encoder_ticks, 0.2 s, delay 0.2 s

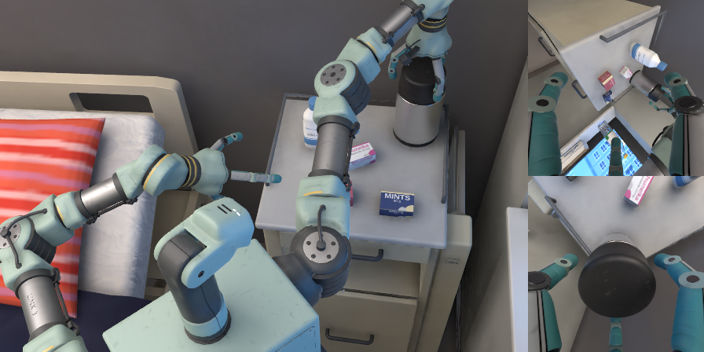R joints 96 40 64 51 45 143 52, 336 -737 1164, -1 1 -100, 95 -30 -1, 118, tips 0 -67 146, 58 33 146, -58 33 147. L joints 85 0 -77 108 -125 66 62, 360 -264 1159, 0 -76 -64, 87 -32 38, 142, tips 0 82 147, 71 -41 146, -71 -41 147. Torso joints 449. Camera -384 81 2194, 54 -28 -79, -56 -82 -9
3138,2501,2776,2626,2560,3669,2637,118,0,-67,146,58,33,146,-58,33,147,3013,2048,1168,3273,625,2794,2757,142,0,82,147,71,-41,146,-71,-41,147,449

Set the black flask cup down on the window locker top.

3131,2504,2767,2628,2566,3685,3050,107,0,-61,147,54,31,147,-54,31,147,3013,2048,1168,3273,625,2794,2757,142,0,81,147,71,-41,146,-71,-41,147,449
